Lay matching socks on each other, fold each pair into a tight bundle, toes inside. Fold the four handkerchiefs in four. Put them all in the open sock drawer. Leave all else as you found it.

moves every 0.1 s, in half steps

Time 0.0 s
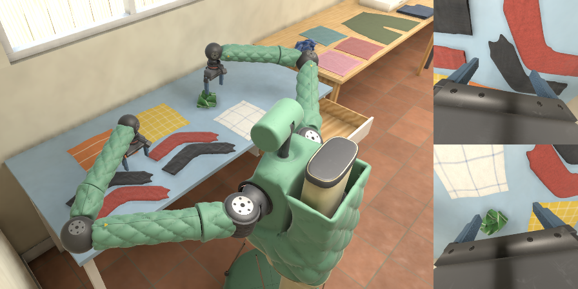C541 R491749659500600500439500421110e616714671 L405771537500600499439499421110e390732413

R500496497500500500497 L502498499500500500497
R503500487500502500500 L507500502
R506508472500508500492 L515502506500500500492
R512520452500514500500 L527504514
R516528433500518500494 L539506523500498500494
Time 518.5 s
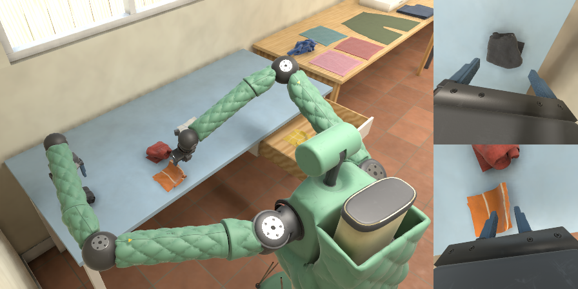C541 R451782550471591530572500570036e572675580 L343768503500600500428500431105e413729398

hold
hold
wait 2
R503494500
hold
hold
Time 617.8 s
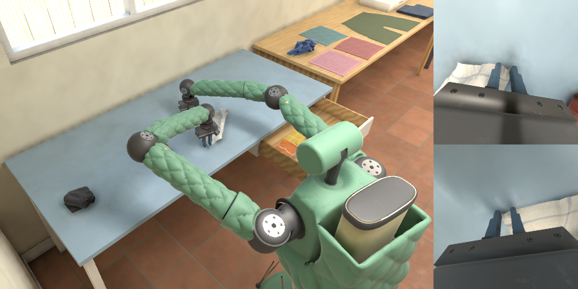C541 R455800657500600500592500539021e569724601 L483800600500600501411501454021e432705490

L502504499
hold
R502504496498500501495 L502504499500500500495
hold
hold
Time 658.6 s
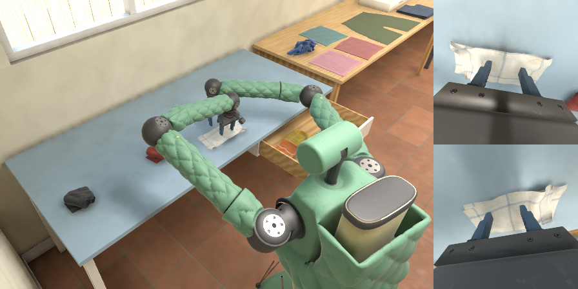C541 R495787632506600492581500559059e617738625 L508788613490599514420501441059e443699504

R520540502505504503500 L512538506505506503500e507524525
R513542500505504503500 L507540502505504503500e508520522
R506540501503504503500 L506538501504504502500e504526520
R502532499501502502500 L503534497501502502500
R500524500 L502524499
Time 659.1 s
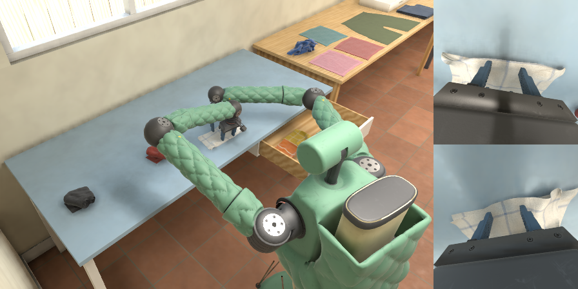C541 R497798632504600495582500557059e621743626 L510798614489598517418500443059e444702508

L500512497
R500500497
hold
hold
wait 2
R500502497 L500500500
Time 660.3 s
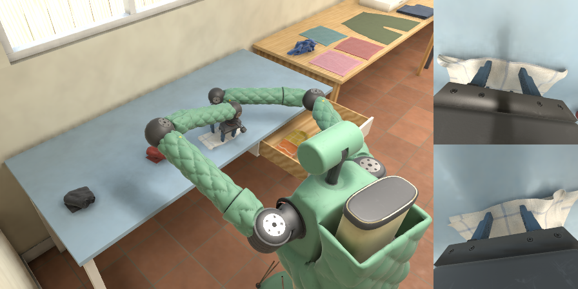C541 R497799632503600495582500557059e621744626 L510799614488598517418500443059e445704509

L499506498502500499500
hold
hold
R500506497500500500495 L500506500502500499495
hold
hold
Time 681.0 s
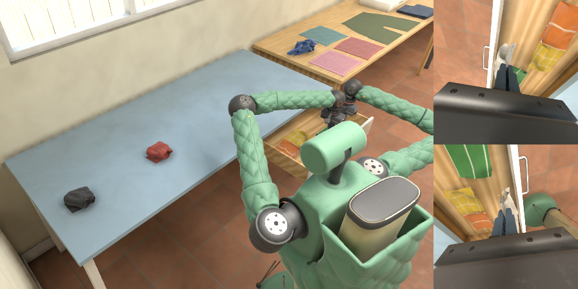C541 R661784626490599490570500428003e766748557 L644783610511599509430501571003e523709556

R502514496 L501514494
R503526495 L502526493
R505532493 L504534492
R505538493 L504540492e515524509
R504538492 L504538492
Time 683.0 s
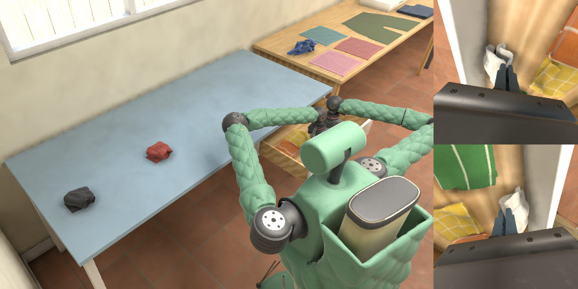C541 R653816633502598479569483429003e756748573 L637816618521598498432517571003e516734560

R478518520494500492500 L478520520492500491500e494542502
R478518520494500492500 L477520519492500493500e496540501
R478518520494500492500 L477518519492500493500
R478518520494500492500 L477518519494500492500
R476518522492500491500 L475520520494500492500
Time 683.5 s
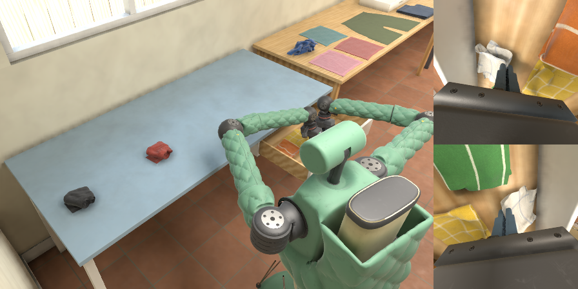C541 R648822639507596473568475431003e748749583 L632821623528596492433526570003e512744559

R478518520492500493500 L478520520492500493500
R478520520492500493500 L478520520492500493500
R478520520495500494500e454502545 L478518520495500494500
R476518522497500493500 L477518519495500494500
R476516522496500495500 L475518520495500494500e508534501
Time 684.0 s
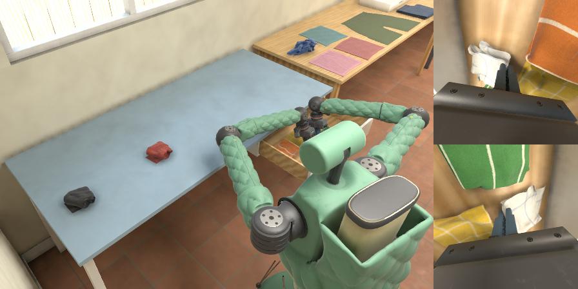C541 R642828645514593467566466432003e738749593 L626827629534593485435535568003e510753559

R478518520496500495500 L478518520496500495500
R483514517496500495500 L481514518497500497500
R488510510 L488512510496500498500
R494502505499500498500 L493504503
R497498500
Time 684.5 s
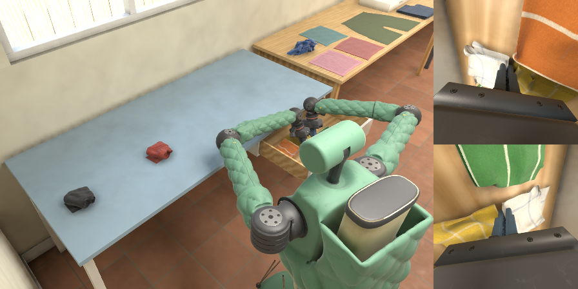C541 R639831649516592464565463434003e731750599 L622831633536592482436538567003e510757558

hold
hold
hold
R505494493500500500521 L504494492502500499521
R511490488 L508490488
L507490489
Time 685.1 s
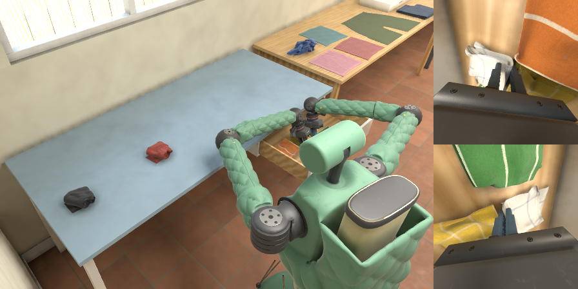C541 R639831648516592464565463434012e732750598 L623831632537592483436538567024e509757558

hold
R497496497
hold
hold
hold
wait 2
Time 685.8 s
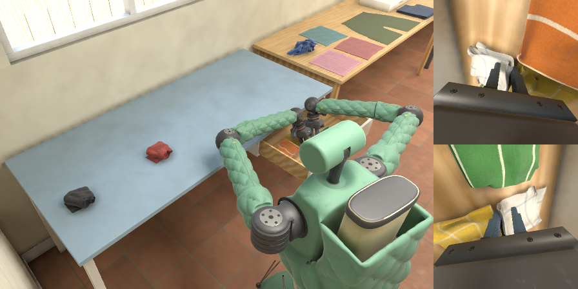C541 R640831647516592464565463434024e733750598 L624830632536592483436538567024e509757558

R495490507500500500485 L491490502500500500486
R492482512 L485482507
R492468512501500502504 L485468507
R498458504504500502500 L494460499503500503506
R502454496508500507500 L501456494509500508500e512462506
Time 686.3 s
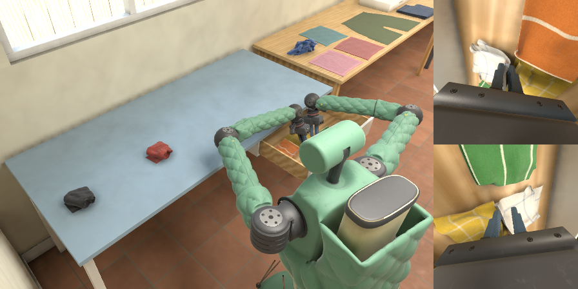C541 R639824650515593465565464433025e732749598 L621824633535592484435536567011e508754558

R502456490513500513500 L505456493514500514500
R504458489515500516500 L511456494515500516500
R507456487517500517500 L514456492515500516500
R507456484515500516500 L511456491515500516500
R509454485514500514500 L510454487515500516500
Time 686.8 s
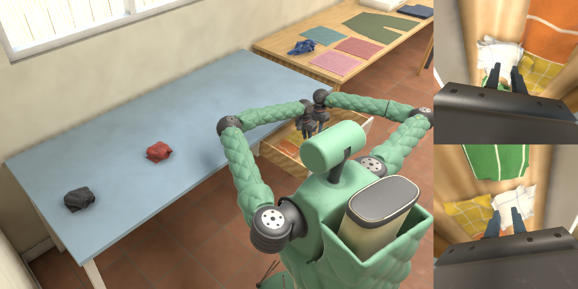C541 R640814647502598478569483430025e742747589 L624814631522598497432518571024e510738559

R509454485513500513500 L512454486513500513500e527448501
R512456486513500513500 L512454486512500511500e526452500
R513454484512500511500 L513454484512500511500
R513456484510500510500 L513456484510500510500
R510464487509500508500 L509464485509500508500
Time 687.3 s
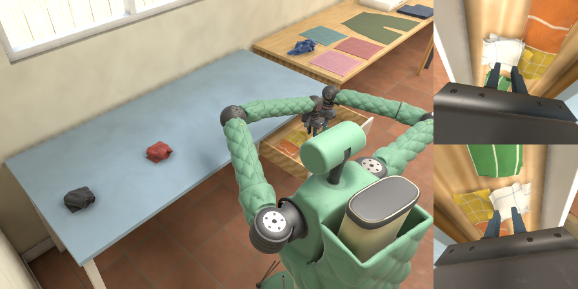C541 R643803644492599489570497428025e751747579 L627803628512599507431503572024e514724558

R507474489505500506500 L505474491507500505500
R503484495503500503500 L502484493
L502492496501500502500
R499496498
hold
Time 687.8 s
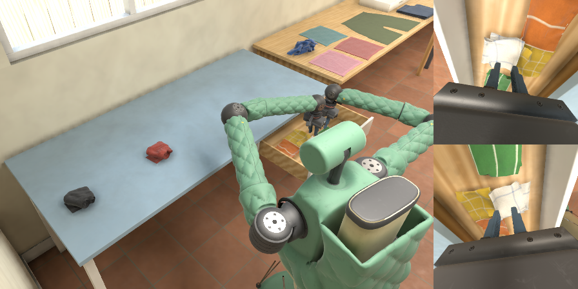C541 R644801643490599491570500428025e753747577 L628801627510599510430500572024e515720557

R500498497500500500497 L497498497
R496504501 L494506499
R490512503500500500497 L491514502500500500495
R485526507 L486526508
R483534508500500500496 L483534511500500500491e505528506
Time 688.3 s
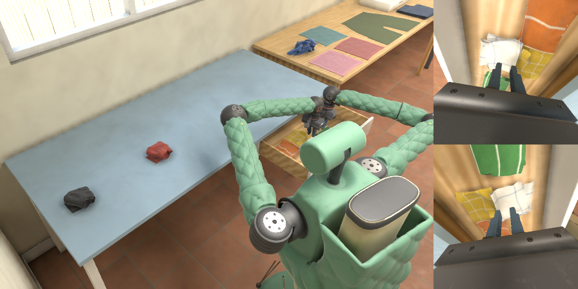C541 R642806644490599490570500428015e752747578 L626805629510599509430500572015e515723558

R483538511 L480538511
R482536509500500500495 L482538509500500500495
R482538509 L482538509
R483540511 L485540510
R486540508 L486540508e507534505
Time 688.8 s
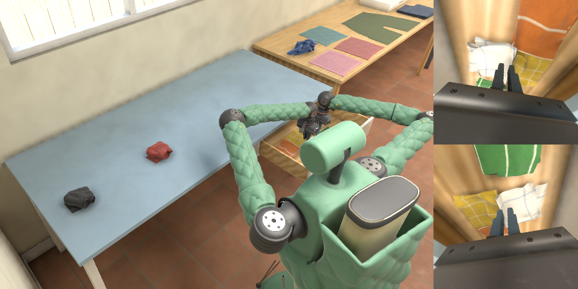C541 R638816648490599490570500428010e748748583 L622816632510599509431501572010e513729558

R487540506e481502521 L488542507e509532505
R489540506 L489540506
R491540508503500500503 L491542505502500499503
R491544505502500499503 L491542505502500499503
R493540503500500500503 L491542505500500500496
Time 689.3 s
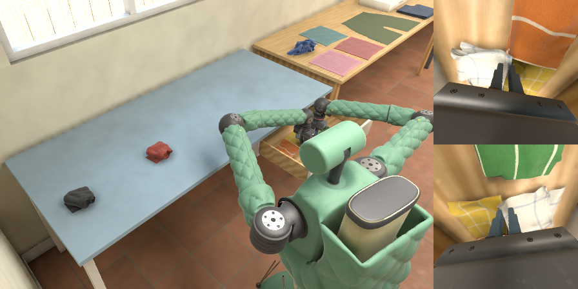C541 R635828650490599490570500429013e745749586 L619828634511599509431501572008e513736559

R494532502500500500496 L494532502
R498524501 L500524500
R500510500 L500510500503500500497
hold
L497496497500500500508
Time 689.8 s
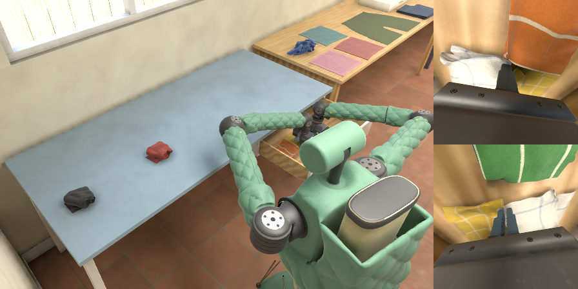C541 R635833650490599490570500429007e743750588 L619833635510599510431500572000e513739560

hold
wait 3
L500498497
R499500498 L502500499
L502502499
R499500496 L499502498
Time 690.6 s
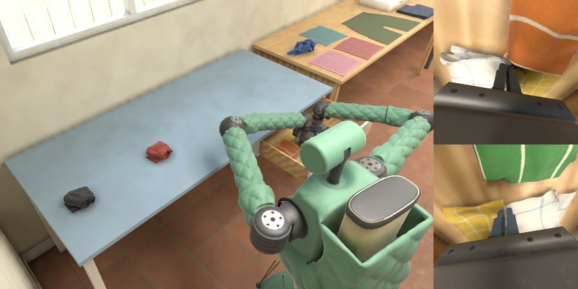C541 R635833651490599490570500428007e743750588 L619833635511599509431501572006e514740560

R499500496 L499502498
L500502497
R499500498 L500502497
L500502497
R500500497
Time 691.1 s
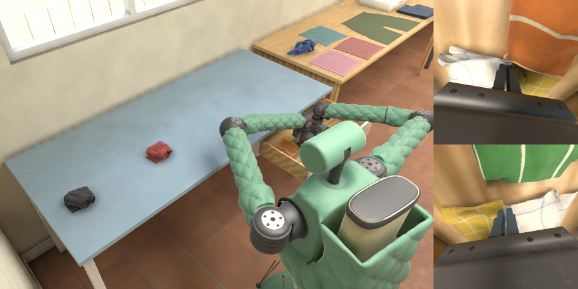C541 R635834650490599490570500428007e743750588 L619834635511599509431501572006e514741560

R500500497 L499502498
hold
hold
hold
hold
R499486498 L502488499
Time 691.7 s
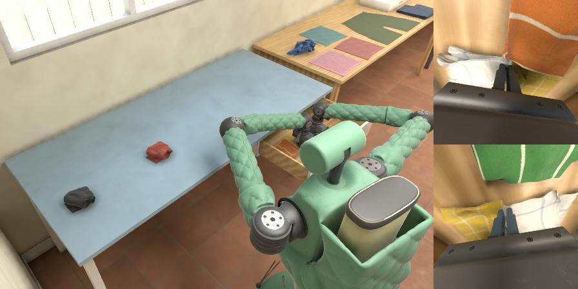C541 R635834650490599490570500428007e743750588 L619834635511599509431501572006e514741560

R499472498 L500472497500498500500
R499452498 L500452497
R500438497500502500506 L499436496501498502507e504476499
R501430494 L501428494e507470499
R502432490500500500512 L502432490500500500512e507472499
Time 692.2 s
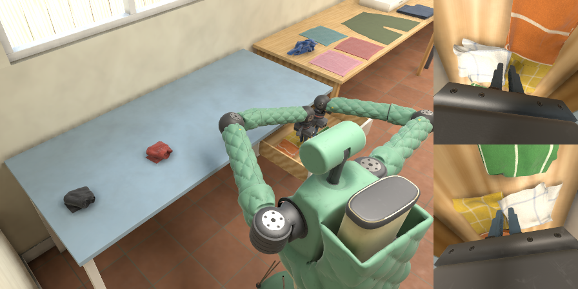C541 R635821650490599490569500428019e745749586 L619821634510599510430500571018e513734559

R504434486 L506434488
R509434482500500500505 L509434482500500500505
R511436478 L511436478
R512434477500500500504 L511434476500500500505e506474498
R511434476 L511436476e507470497
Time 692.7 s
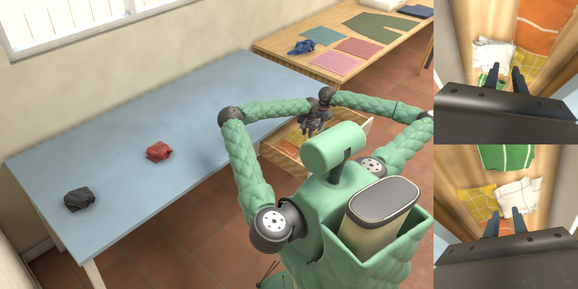C541 R638805646490599491569500428028e748747582 L621805630510599510430500571028e511725557

R510436477500500500503 L512436477
R508448481 L509450480
R507462487 L506462485
R502478493 L504478492
L500490497500500500503
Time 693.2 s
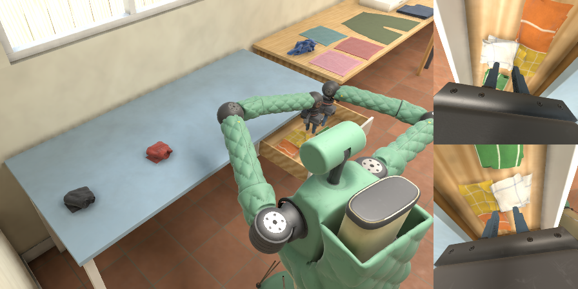C541 R639796642490599491569500428031e751746580 L623796626510599510430500571028e511718556

hold
R499498496
hold
hold
hold
R499478498502498499500 L495478497498496501500
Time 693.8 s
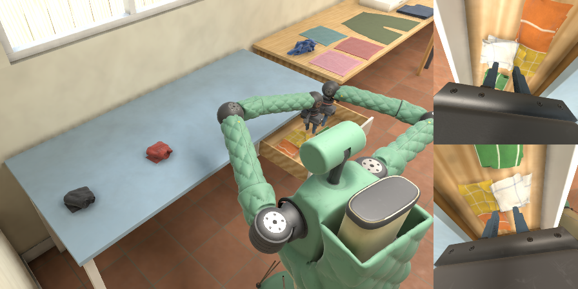C541 R639796642490599490569500428031e751746580 L623796627510599509430500571031e511718556

R500460500505496496504 L487456493497492503504
R498440501506494495500 L466434486494488505500e495466491
R496432501508492494505 L447424481492484506506
R493432503508492494500 L428424478492484506500
R491440505507494492500 L417434474492484506500
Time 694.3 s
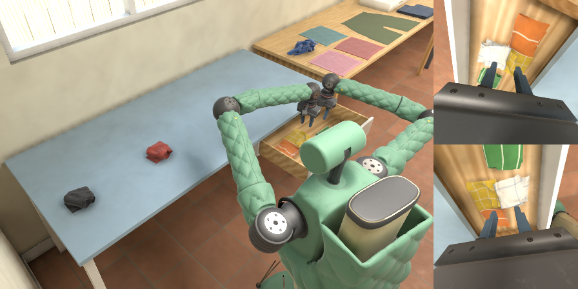C541 R639783643495600495573501432037e749744582 L613781624505600505422500563037e505708552

R489446506507494492500 L412444473492486506500e452470472
R488452504508492494505 L412450473492486506505e449472469
R485458504505490496500 L411456472495484504500e445476467
R480462504503486497500e476486524 L407460470497480503500e437482463
R468466502502482499500 L402466468498478501500e433482459
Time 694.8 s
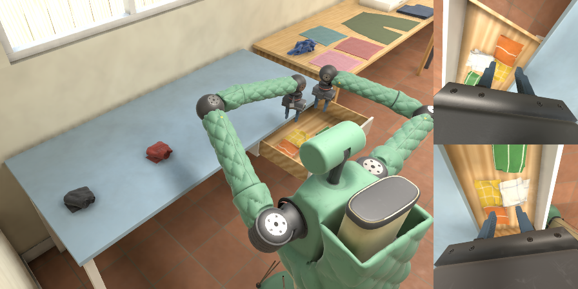C541 R635772645499600499579500438042e744742587 L590769617501600501414500551042e488699541

R460470499502482499504 L401470467498478501504
R453476496500482500500 L403476465498480501500
R448478496500484500500 L403478465498482501500e432498454
R447480494500486500500 L404480464500484500500e435496452
R444478494500486500504 L404478464500484500504e436494446
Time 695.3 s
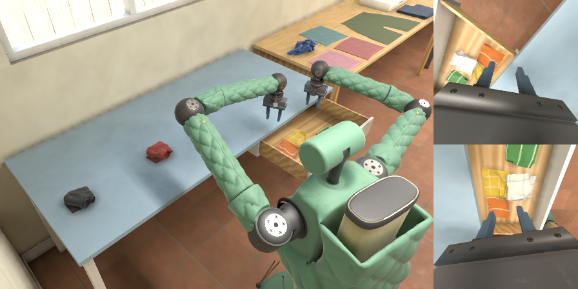C541 R623766645500600500587500450046e735738595 L565763610500600501406500535046e469695527

R441480494500486500500 L403480463500484500500e439498446
R441482494500488500500 L403482463498486501500e439502446
R441482494501488502500 L404484464498486501500e442504447
R437482492501488502503 L403484463500486500503e442506441
R438484491500488500500 L406486463500486500500e445508441
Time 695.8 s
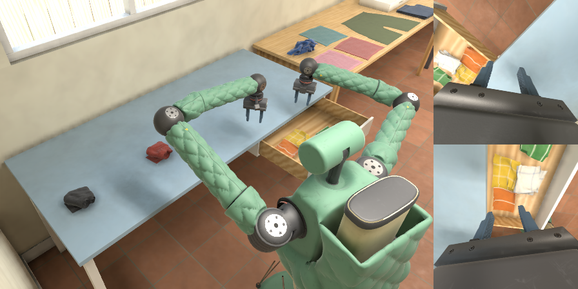C541 R608762644500600500592500461053e724735604 L540759601500600500403500523053e451693510

R438486491500488500500 L403486463500486500500e448506439
R436486490500488500500 L402486461500486500500
R436488490500488500503 L403488460500486500503
R434486489500488500500 L403488460498486501500e455512438
R434488489500490500500 L406488460498486501500e458512439
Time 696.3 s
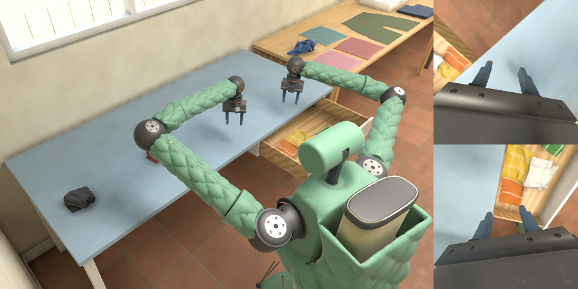C541 R593759643500600499595500470056e710732612 L517757593500600501401500511056e437694491

R432488488501488502500 L405488458500486500500e459516436
R430490487501488502503 L404490457500486500503e460518435
R432492486500488500500 L404492457500486500500e466516435
R431492484500488500500e429488526 L405492456500486500500e466520435
R428494484500486500500 L407496454500484500500e469520435
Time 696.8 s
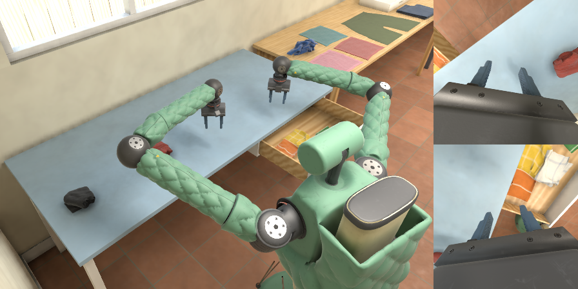C541 R575758640500600499598500480059e695729618 L492755582500600500400500499059e426697471

R433494484503484500500 L414498457500486500500e475518443
R456498490 L442498470498490501500e485512466
R485496494500496500500 Le495510497
R502498499
L503496500501500502500
